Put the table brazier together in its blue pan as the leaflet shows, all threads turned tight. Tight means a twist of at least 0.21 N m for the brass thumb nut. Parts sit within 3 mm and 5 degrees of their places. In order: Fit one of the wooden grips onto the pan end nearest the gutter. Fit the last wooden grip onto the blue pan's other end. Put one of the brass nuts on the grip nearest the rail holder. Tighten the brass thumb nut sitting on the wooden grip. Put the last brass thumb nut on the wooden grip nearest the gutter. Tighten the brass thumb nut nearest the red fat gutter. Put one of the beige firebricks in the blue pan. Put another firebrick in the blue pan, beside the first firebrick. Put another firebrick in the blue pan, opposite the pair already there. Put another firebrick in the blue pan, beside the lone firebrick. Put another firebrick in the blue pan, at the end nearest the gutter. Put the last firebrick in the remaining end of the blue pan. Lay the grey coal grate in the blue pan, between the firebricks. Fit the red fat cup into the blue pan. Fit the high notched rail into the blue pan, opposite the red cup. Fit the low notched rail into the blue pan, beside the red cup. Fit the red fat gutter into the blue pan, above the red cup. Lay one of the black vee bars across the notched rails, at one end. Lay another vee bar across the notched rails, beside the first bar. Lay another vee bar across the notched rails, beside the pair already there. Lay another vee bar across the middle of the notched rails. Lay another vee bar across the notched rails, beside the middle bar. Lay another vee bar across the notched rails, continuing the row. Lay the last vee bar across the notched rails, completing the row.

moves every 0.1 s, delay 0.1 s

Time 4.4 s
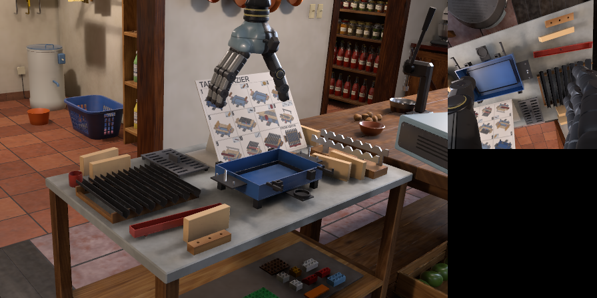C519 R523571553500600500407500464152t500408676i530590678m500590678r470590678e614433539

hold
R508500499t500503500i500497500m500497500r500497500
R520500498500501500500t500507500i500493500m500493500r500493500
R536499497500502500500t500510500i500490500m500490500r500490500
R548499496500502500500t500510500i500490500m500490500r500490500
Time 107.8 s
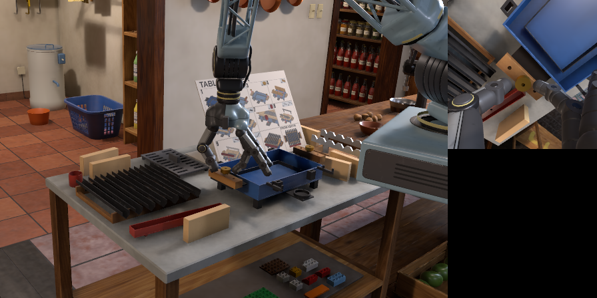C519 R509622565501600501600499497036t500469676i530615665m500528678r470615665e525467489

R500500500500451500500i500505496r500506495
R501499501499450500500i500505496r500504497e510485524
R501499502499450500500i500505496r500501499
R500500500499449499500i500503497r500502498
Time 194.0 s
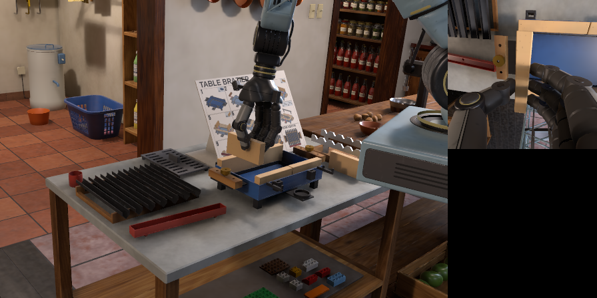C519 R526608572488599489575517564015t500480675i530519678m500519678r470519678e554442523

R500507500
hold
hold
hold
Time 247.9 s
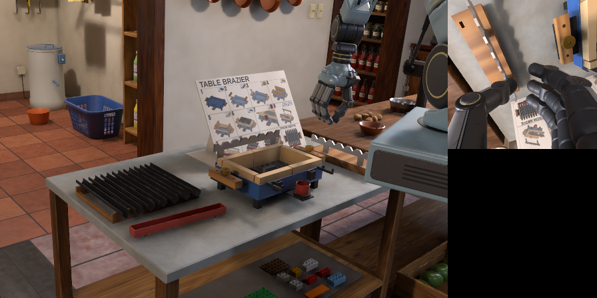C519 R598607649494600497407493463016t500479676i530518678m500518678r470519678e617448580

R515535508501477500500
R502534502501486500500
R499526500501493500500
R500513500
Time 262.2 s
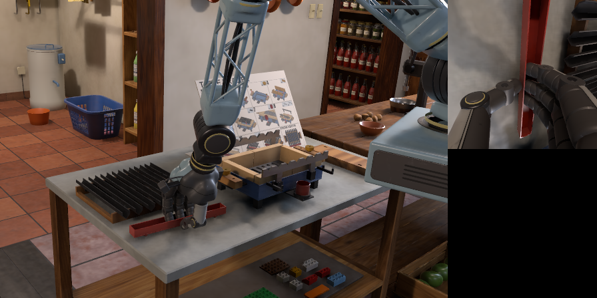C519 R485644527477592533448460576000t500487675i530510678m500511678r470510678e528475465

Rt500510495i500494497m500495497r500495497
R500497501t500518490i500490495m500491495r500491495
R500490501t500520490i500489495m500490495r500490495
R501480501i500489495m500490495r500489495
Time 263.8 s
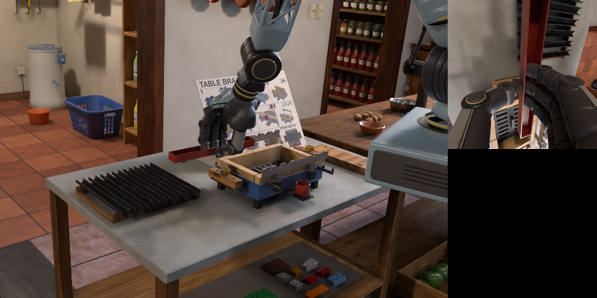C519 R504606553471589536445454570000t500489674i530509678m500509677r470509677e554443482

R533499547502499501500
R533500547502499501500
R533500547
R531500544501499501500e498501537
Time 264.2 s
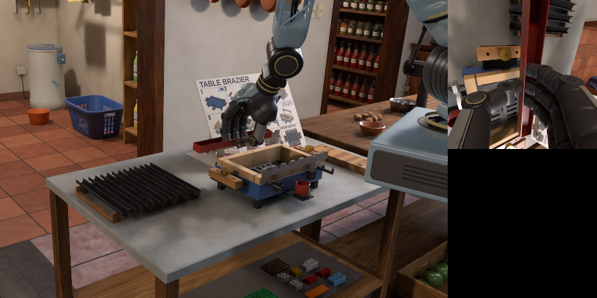C519 R520606574469587537444451567000t500489674i530509678m500509677r470509677e554442496

R528501539e497503533
R522504529501499500500e494508525
R513508518e489510515
R507508509501500500500
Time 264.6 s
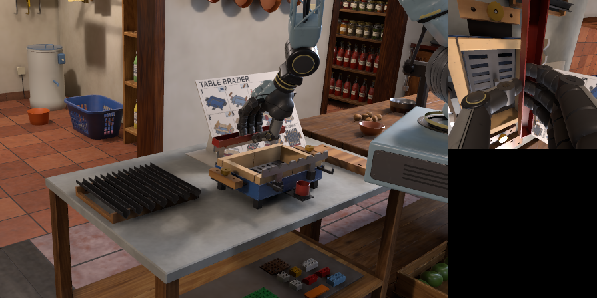C519 R530606587467587538444450566000t500489674i530509678m500509677r470509677e553443509

hold
R501500500
hold
R500500500
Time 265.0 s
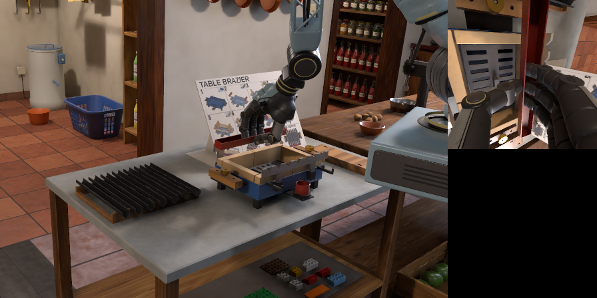C519 R532609589467586538444450566000t500489674i530509678m500509677r470509677e550445511

hold
hold
B496500500
B485500500
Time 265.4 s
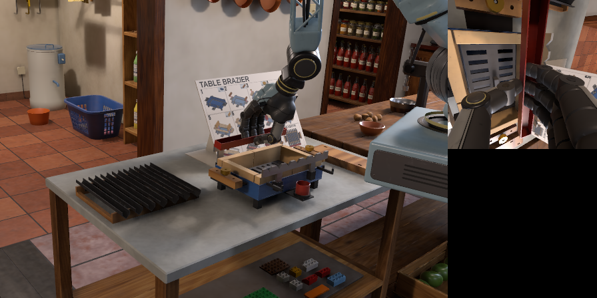C519 R532609589468587538444450566000t500489674i530509678m500509677r470509677e549446511

B470500500
R503498499500500501500 B456500501
R502498499 B445500501
B439500501
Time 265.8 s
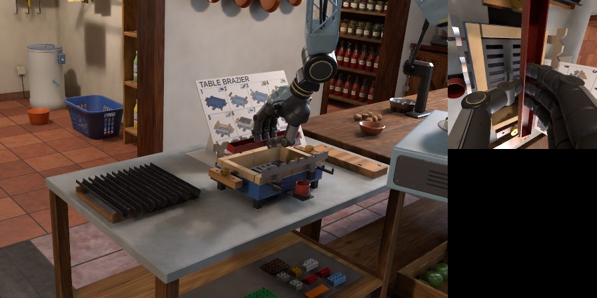C519 R543609582467587538444450566000t500489674i530509678m500509677r470509677e558446506

B439500501
B444500502
B454500501
B468500501
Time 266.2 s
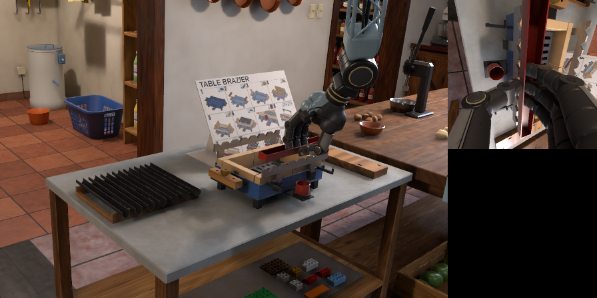C519 R560608570467586538444450566000t500489674i530509678m500509677r470509677e578446493

B484500500
hold
hold
hold
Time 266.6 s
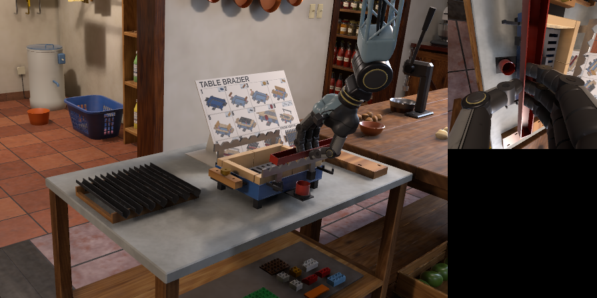C519 R567609566467586538444450566000t500489674i530509678m500509677r470509677e585446488

hold
R501507500
R501516501
R502524501
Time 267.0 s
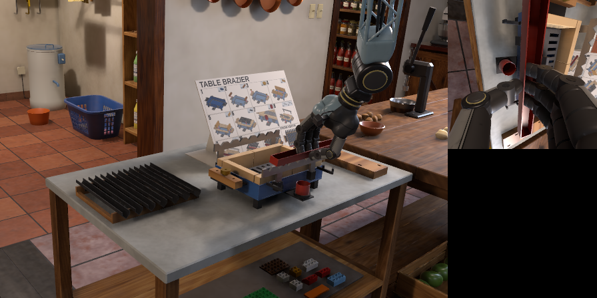C519 R567609566467586538444450566000t500489674i530509678m500509677r470509677e584446488

R501526501
R501523500
R500516501
R500507501
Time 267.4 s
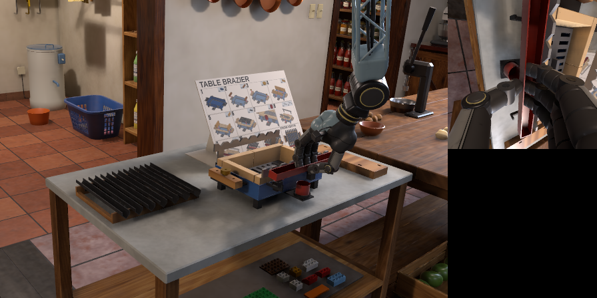C519 R567620566467586538444450566000t500489674i530509678m500509677r470509677e574456491

hold
hold
hold
R501502500503501503500e487514488
R501504500506501505500
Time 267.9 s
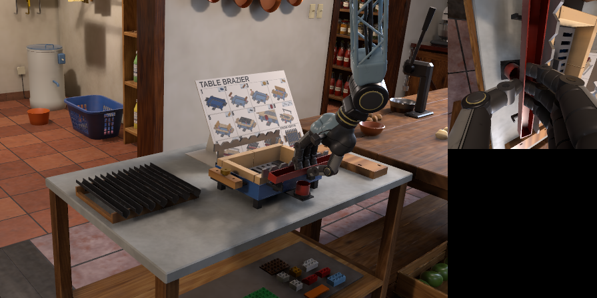C519 R567621567467586538444450566000t500489674i530509678m500509677r470509677e572459491

R501507499506500504500
R500508500
R503506500
R503503498
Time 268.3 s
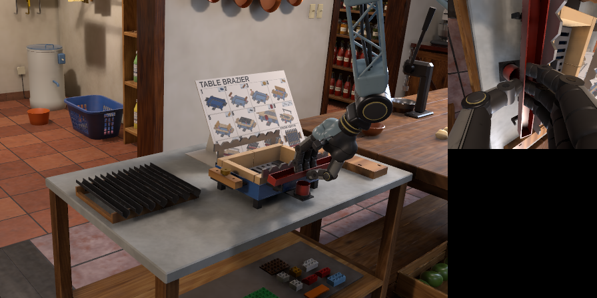C519 R567624567463582543447443562000t500489674i530509678m500509677r470509677e564467486

R501502498498500498500
R500503500495500496500
R499503501492500493500
R499502502491500492500
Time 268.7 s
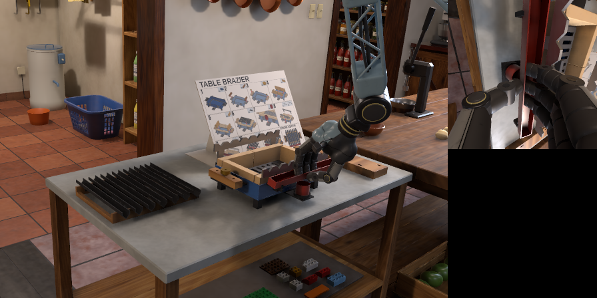C519 R568625567465584541445446564000t500489674i530509678m500509678r470509678e565466489

R500500501493500494500i500489496m500489495r500488495
R500500501
R500500500499500499500
hold
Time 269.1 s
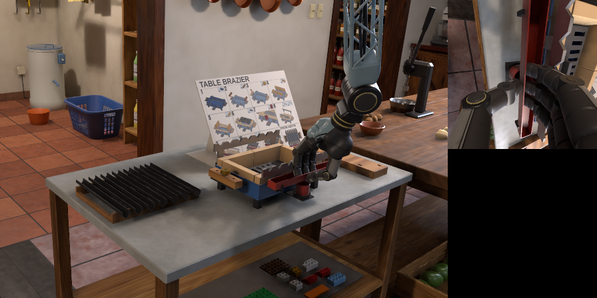C519 R567626567472590533442456569000t500490674i530509678m500509678r470509678e572459496

hold
R500501500t500509496i500494498m500494498r500494498
Rt500501500i500499500m500499500r500499500
Rt500499500i500501500m500501500r500501500
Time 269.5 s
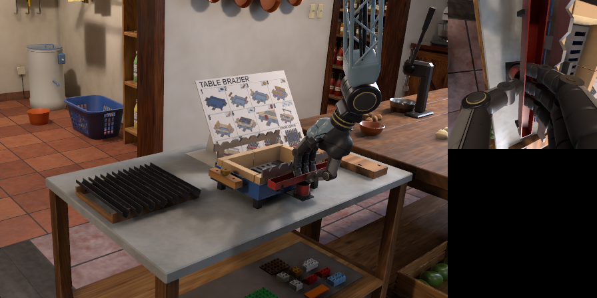C519 R567626567472590533442457569000t500489674i530509678m500510678r470510678e572459497

hold
Rt500499499i500501499m500501499r500501499
hold
Rt500499500
hold
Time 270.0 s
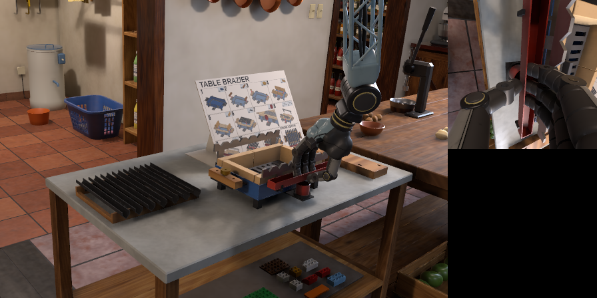C519 R567626567472590533442457569001t500488674i530512678m500512678r470512678e572460497

hold
R501491499t500499500
R501482498
R501475498500501500500
R500474498500504500500t500498500i500503500m500502500r500502500
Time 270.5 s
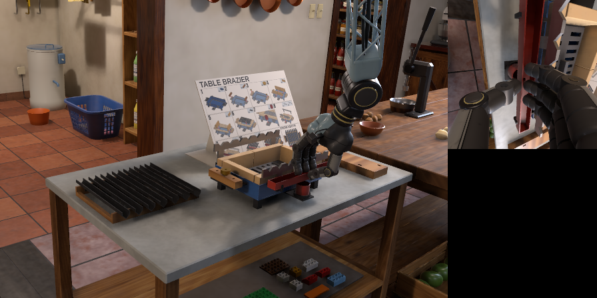C519 R568622567472590533442457569002t500487674i530512678m500512677r470512677e575456496

R490472495501509500500t500498501
R479469491502514501500t500497501m500503500
R463473484502517501500r500502500
R452481480502518501500t500498501
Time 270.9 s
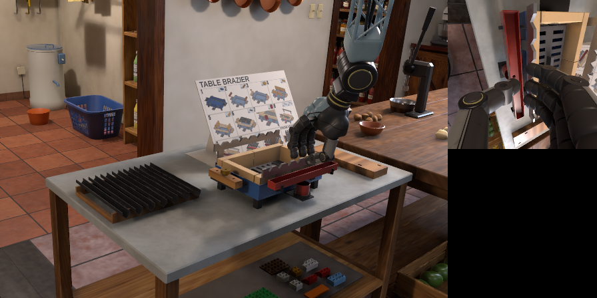C519 R563610564476589538453455576006t500485675i530514678m500514677r470514678e586446490

R446491478502518500500r500501501
R444496477502517500500m500500501
R444499476502518500500
R445500477502519501500e477524461
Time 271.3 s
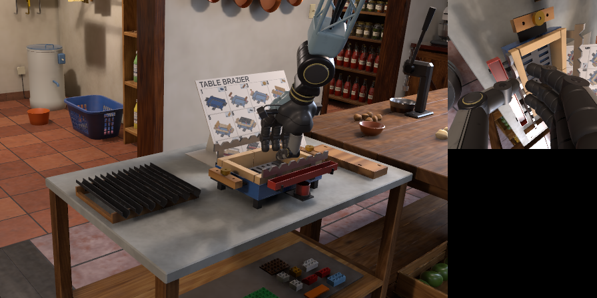C519 R541606556486588544473453584009t500483676i530515678m500515678r470515678e583447473

R446501477503519501500e476527465
R447500478503519500500e476529469
R448500479502520500500
R448500479502520500500
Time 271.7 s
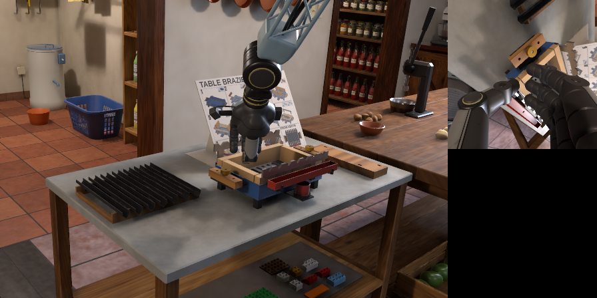C519 R520606548499587549497451587009t500483676i530515678m500515678r470515678e573457460

R448501480503519500500
R448501480503519500500
R448501480502518500500
R447501480502517500500
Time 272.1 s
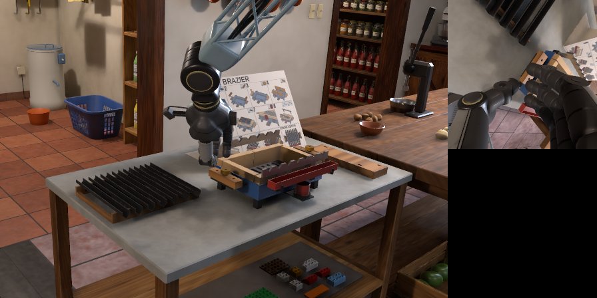C519 R499606540513585551521448583009t500483676i530515678m500515678r470515678e563472452

R448503480502516500500
R449505481502515500500
R454507484501515500500
R460509487501515500500
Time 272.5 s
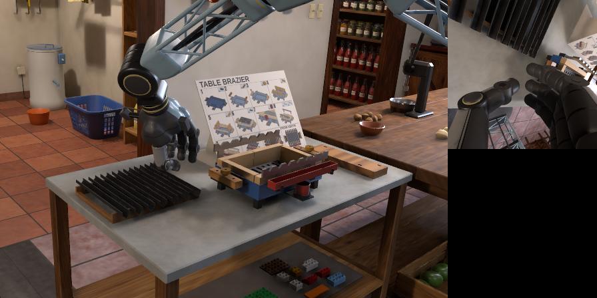C519 R478607532525584549538445575009t500483676i530515678m500515678r470515678e552490452

R465511488501515500500
R471516490501515499500
R476521493501515499500
R485529498501514499500
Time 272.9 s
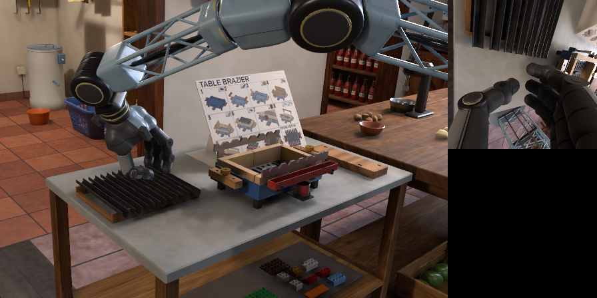C519 R464612527536583544552444564009t500483676i530515678m500515678r470515678e543511459

R493536501500513500500
R499535502500510500500
R500528503500506500500
R500516502500503500500
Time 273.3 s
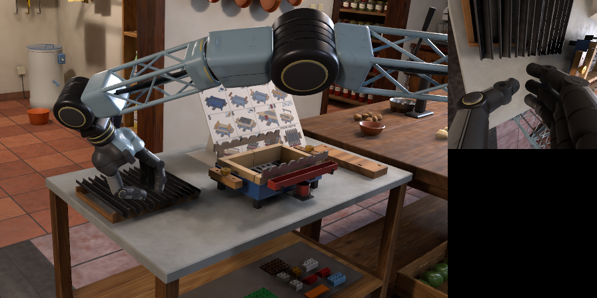C519 R461625526543582538561442554009t500483676i530515678m500515678r470515678e538532470

hold
hold
hold
R500500500
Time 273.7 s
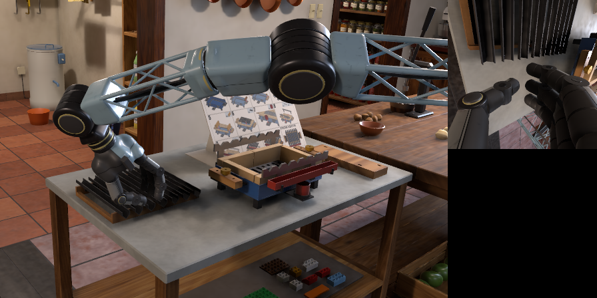C519 R461628526544582537562442553009t500483676i530515678m500515678r470515678e538537472

B502500500
B510500500
B525500500
B541500500
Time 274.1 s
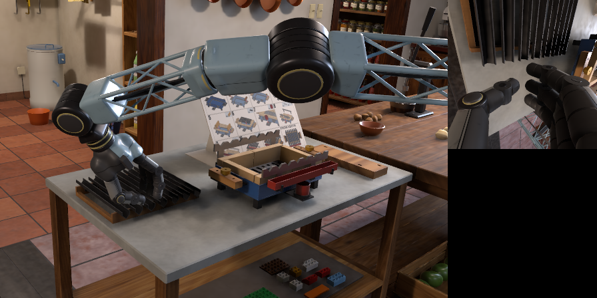C519 R460627527544582538562442553009t500483676i530515678m500515678r470515678e536537473

B553500499
R500501501500500500500 B559500499
B560500499
B557500499
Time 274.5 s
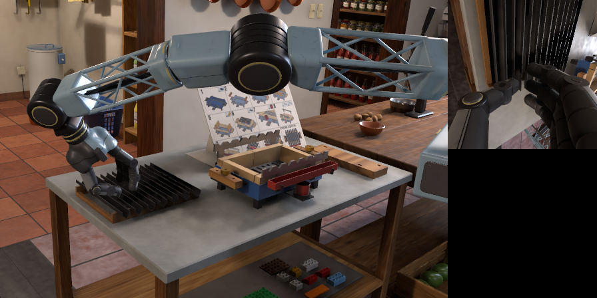C519 R442628540544582538562442553009t500483676i530515678m500515678r470515678e520536483

B548500499
B535500499
B519500499
hold
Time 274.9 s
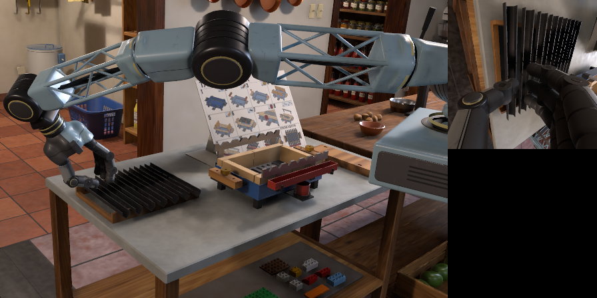C519 R427628550544582537562442553009t500483676i530515678m500515678r470515678e504536494

hold
hold
hold
R500500500
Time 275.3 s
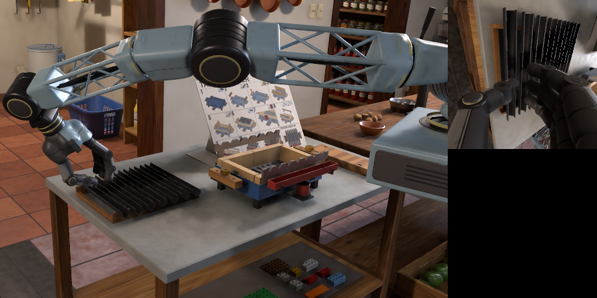C519 R426628550544582537562442553009t500483676i530515678m500515678r470515678e502536495

hold
hold
hold
R500505498
R500510496
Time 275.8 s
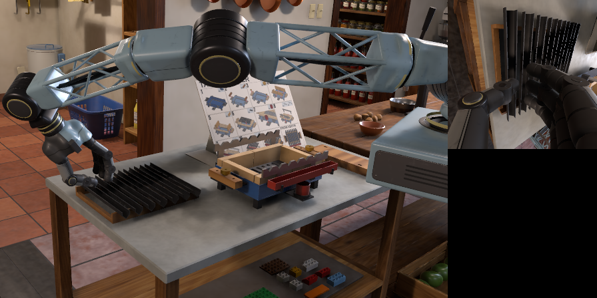C519 R426628550544582537562442553009t500483676i530515678m500515678r470515678e502536495

R500514496
R501512498
R501508500
hold
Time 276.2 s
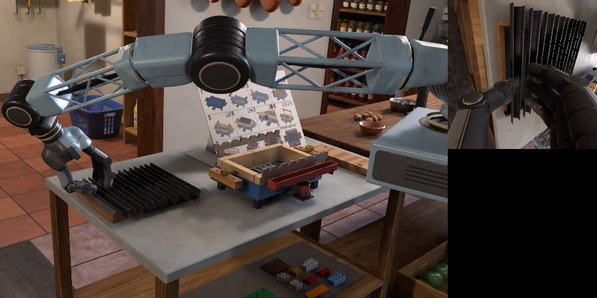C519 R426632548544582537562442553009t500483676i530515678m500515678r470515678e502540495

hold
hold
hold
R500502499500499500500
R501505497
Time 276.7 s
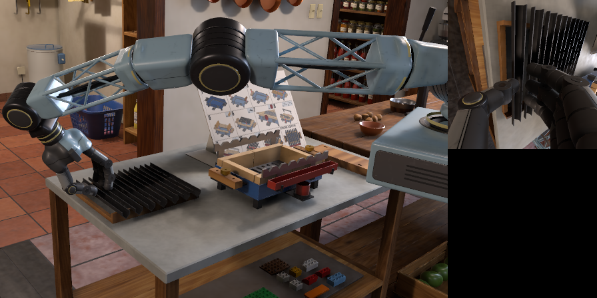C519 R426633549544582537562442553009t500483676i530515678m500515678r470515678e502540495

R501510497500499501500
R500514498
R500514499
R500512500
